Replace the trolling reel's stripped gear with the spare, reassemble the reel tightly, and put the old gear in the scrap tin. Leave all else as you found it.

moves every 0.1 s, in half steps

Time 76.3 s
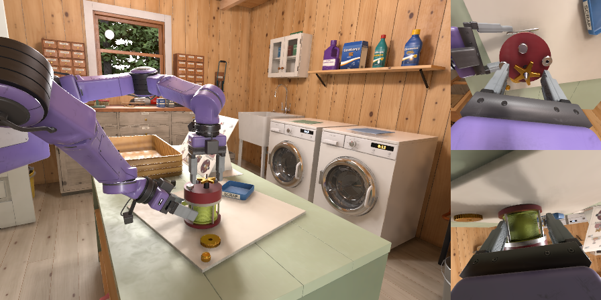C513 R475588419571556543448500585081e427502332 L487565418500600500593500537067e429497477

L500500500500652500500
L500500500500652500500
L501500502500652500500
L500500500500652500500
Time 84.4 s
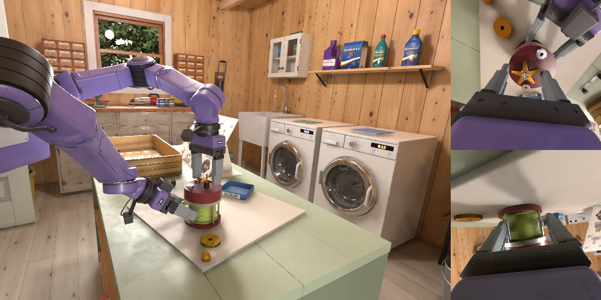C513 R475588419571556543448500585080e427502332 L487565418500600500432500573067e429489475

L500500500500560500460
L500500500500522500460
L500500500500506500460
L500500500500500500490
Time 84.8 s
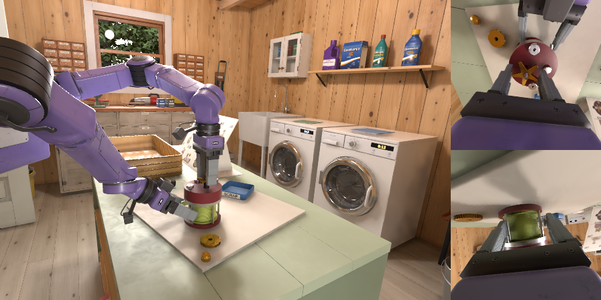C513 R475588419570556543448500585080e427502332 L487565418500600500453500588054e429489475

L500500500500492500490
L500500500501452502490
L500500500501406502500
L500500500500370500500
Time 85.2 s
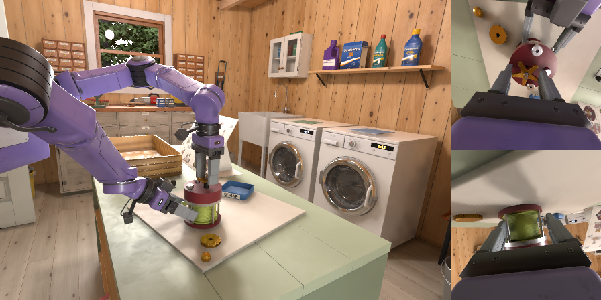C513 R475588419570556543448500585080e427502332 L487565418500600500436500577054e429489475

L500500500500354500500
L500500500500348500500
L500500500500346500500e502512504
L500500500501346502500
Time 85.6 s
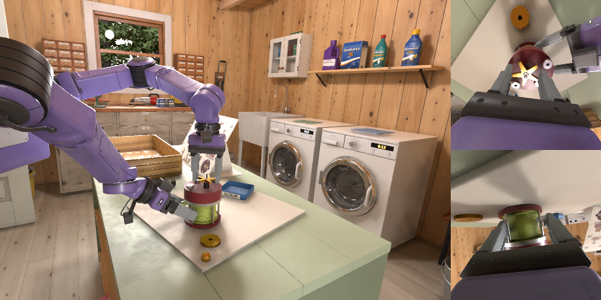C513 R475588419570556543448500585080e427502332 L487565418500600500400500506054e429490475

L500500500501346502500
L500500500500346500500
L499500498500346500500
L499500498500346500500
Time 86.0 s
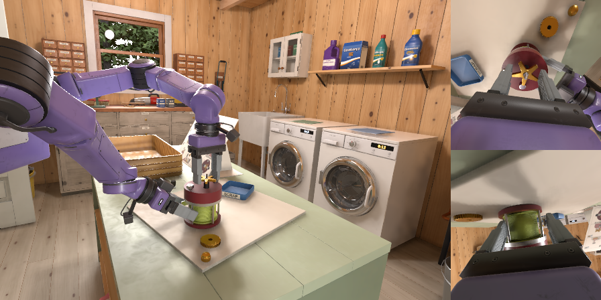C513 R475588419570556543448500585080e427502332 L487565418500600500430500429054e429492475

L499500498500346500500
L499500498500346500500
L499500498500346500500
L499500498500346500500
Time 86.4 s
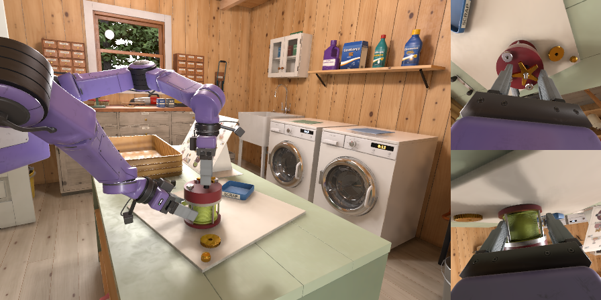C513 R475588419570556543448500585080e427502332 L487565418500600500508500400054e429493476

L499498498500346500500
L499498498500346500500
L499496498500346500500e501516506
L499496498500346500500
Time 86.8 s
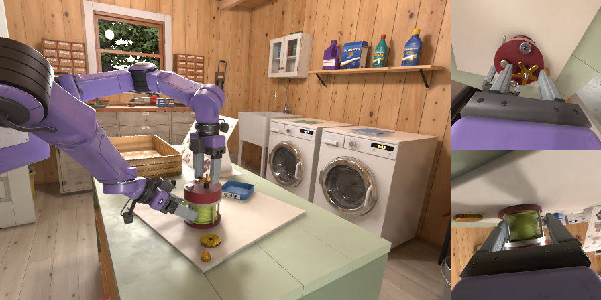C513 R475588419570556543448500585080e427502332 L487565418500600500580500441054e429494476

L499494498500346500500
L500496500500346500500
L500496500500354500500
L500498500500394500500
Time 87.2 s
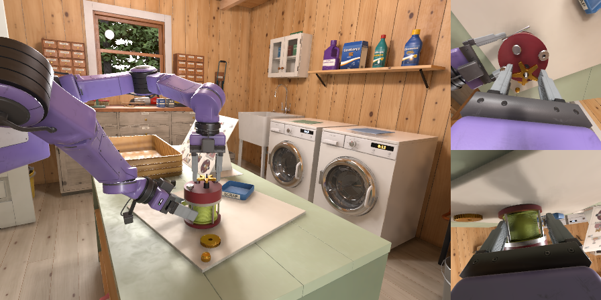C513 R475588419570556543448500585080e427502332 L487564418500600500598500521054e429497477

L500498500500440500500
L500500500500476500500
hold
hold
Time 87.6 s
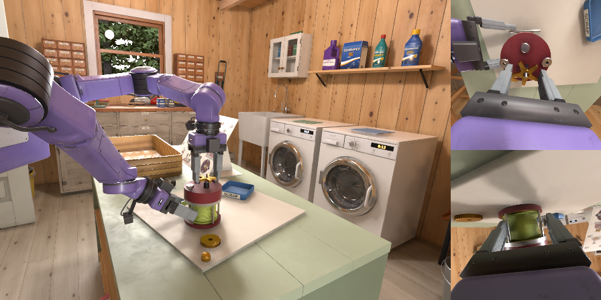C513 R475588419570556543448500585080e427502332 L487564418500600500589500546054e429497477

hold
L500472500
L500444500500504500500
L505416502500516500500
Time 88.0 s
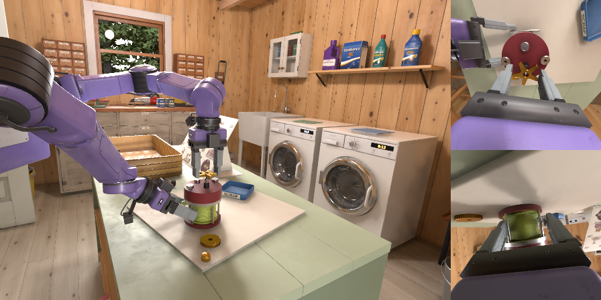C513 R475588419570556543448500585080e427502332 L487559418500600500589500545054e429496477

L511408506500536500500
L523432514500574500500
L536470521500608500500
L544510526500634500500
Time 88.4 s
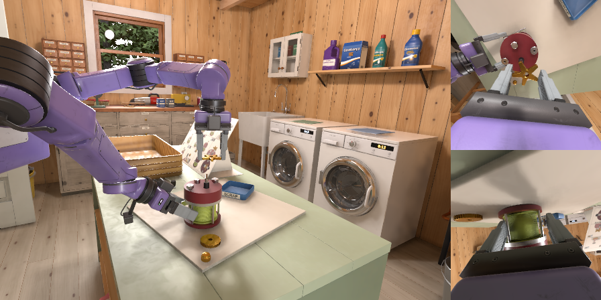C513 R475588419570556543448500585080e427502332 L491549421500600500600500506054e428490476

L548534529500646500500
L550546530499652498500
L549552531499652498500
L549552531499654498500
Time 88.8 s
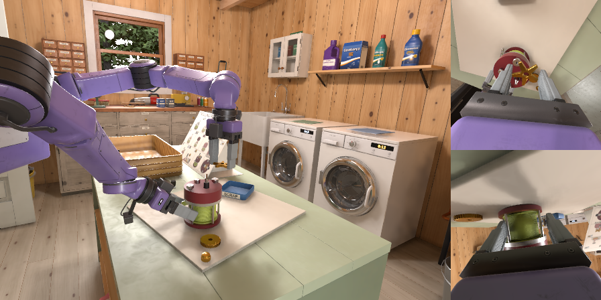C513 R475588419570556543448500585080e427502332 L499557425499600500571500430054e430492473

L549554531499654498500
L550552528499654498500
L548554529499652498500
L550556528499652498500
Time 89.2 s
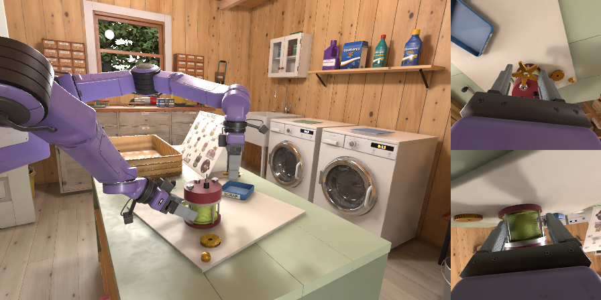C513 R475588419570556543448500585080e427502332 L507565430499600500494499400054e433496469

L548566529501648497500
L539594524501624497500
L528620518501594497500
L516632511500556500500
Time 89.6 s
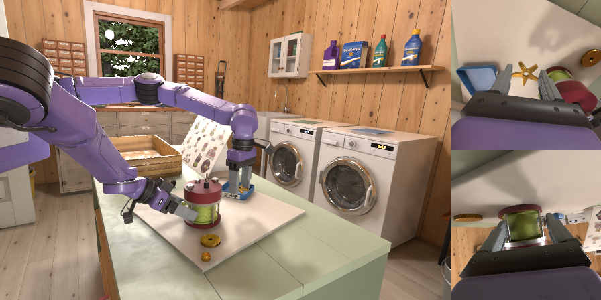C513 R475588419571556543448500585080e427502332 L513580434499600500434500425054e437503464

L507624506
L503598501
L499570498
L499540498
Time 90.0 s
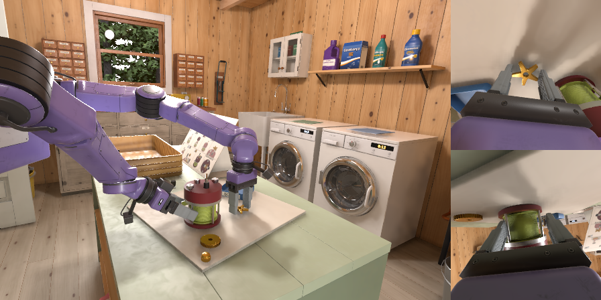C513 R475588419571556543448500585080e427502332 L514596435499600500429499430054e438513459

hold
hold
hold
L500502500500500500510
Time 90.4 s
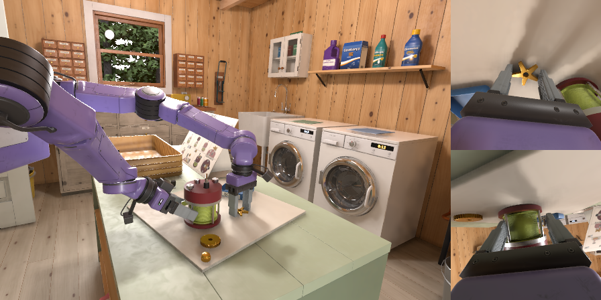C513 R475588419571556543448500585080e427502332 L514597435500600500429500430056e438515459

hold
hold
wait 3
L499474498
L499442498
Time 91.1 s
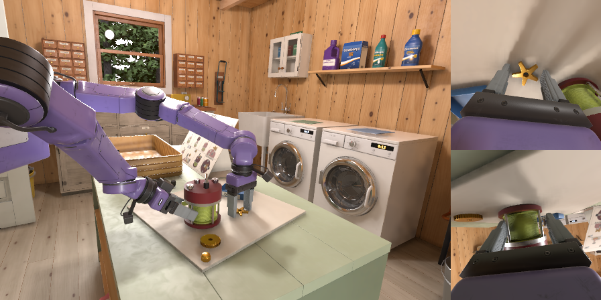C513 R475588419571556543448500585080e427502332 L514597435500600500429500430064e438514459

L500400500500502500500
L497372499500508500500
L488362499500536500500
L477368493500568500500
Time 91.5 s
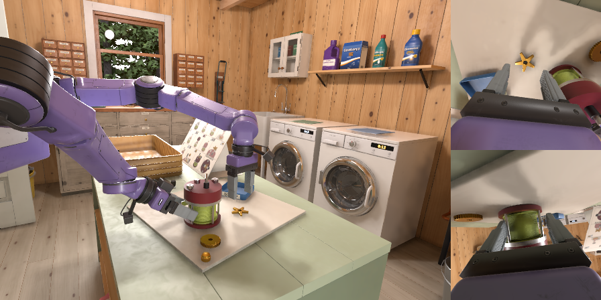C513 R475588419571556543448500585080e427502332 L513579434500600500425500434064e437504463

L466400491500604500500
L458436488501628502465
L452466486501644502500
L452482486501650502500
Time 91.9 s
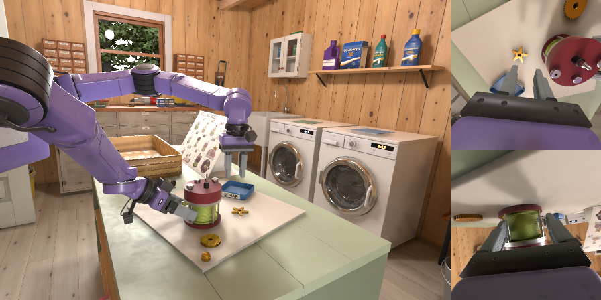C513 R475588419571556543448500585080e427502332 L507566433501600500400501490029e433496469

L452486486499650503500
L452488484501650502500
L450488485501650502500
L452490484501646502500
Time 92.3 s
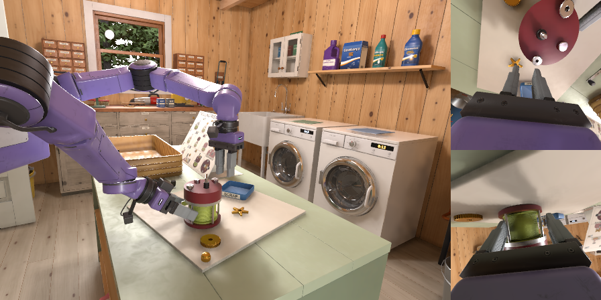C513 R475588419571556543448500585080e427502332 L500564430501600500426500567029e430492474

L458490488501630502500
L467492488501608502500
L478496494500570500500
L489498496
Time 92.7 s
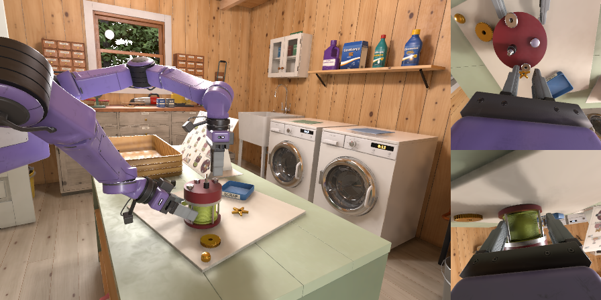C513 R475588419571556543448500585080e427502332 L494563428500600500477500597029e427490477

L496500500498514501500
hold
L500500500
hold
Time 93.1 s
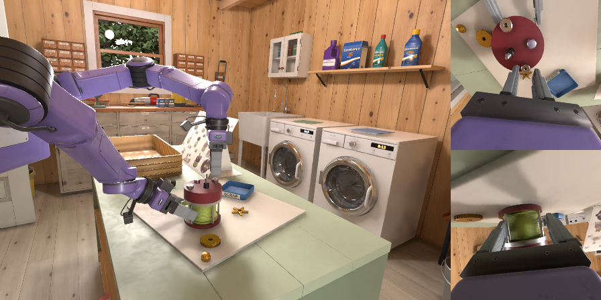C513 R475588419571556543448500585080e427502332 L493562428500600499487501599029e427490477

hold
L499514498503502501500
L499530498503506501500
L499538498
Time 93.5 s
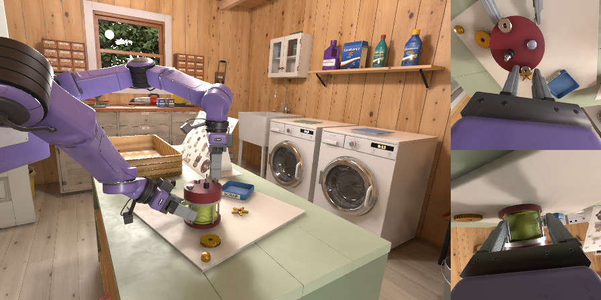C513 R475588419571556543448500585080e427502332 L493565428500600500489500599029e428490477

L500534500500504500500
L500522500
hold
hold
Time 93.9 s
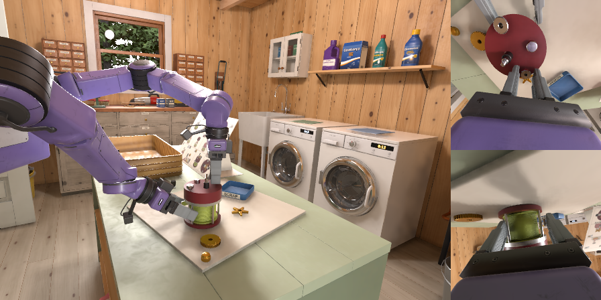C513 R475588419571556543448500585080e427502332 L493569428500600500490500600029e428492477

hold
L500500500500500500471
hold
hold
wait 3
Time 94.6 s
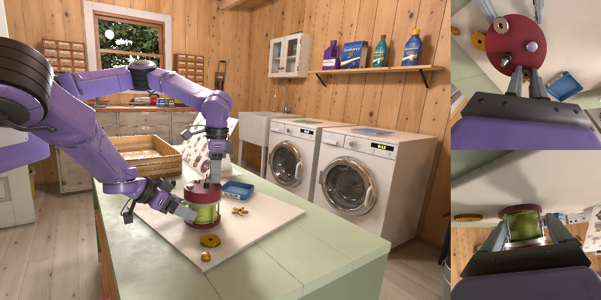C513 R475588419570556543448500585080e427502332 L493569428500600500490500600018e428492477

L500500500500452500500
L500500500500404500500
L500500500500364500500e500510504
L500500500500352500500
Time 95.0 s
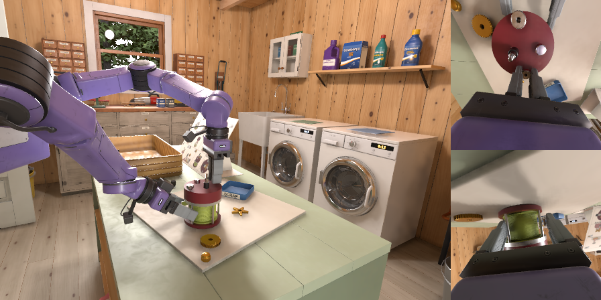C513 R475588419570556543448500585080e427502332 L493569428500600500453500588018e428493477

L500500500500348500500
L500500500500346500500
L500500500500346500500
L500498500500346500500
